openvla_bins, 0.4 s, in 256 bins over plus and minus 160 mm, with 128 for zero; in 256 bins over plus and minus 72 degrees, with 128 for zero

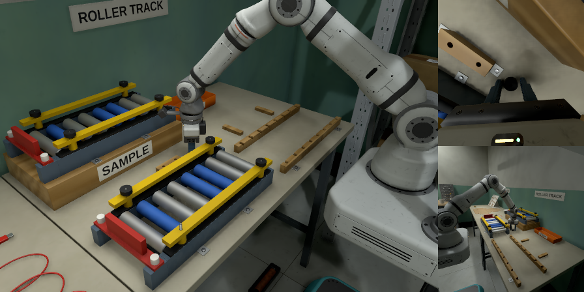R -89 24 1115, -3 85 52, -8 -53 85, 40. Base. Camera 622, 2 -85 -52

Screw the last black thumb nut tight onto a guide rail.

128 128 128 128 128 128 43 128 128 128
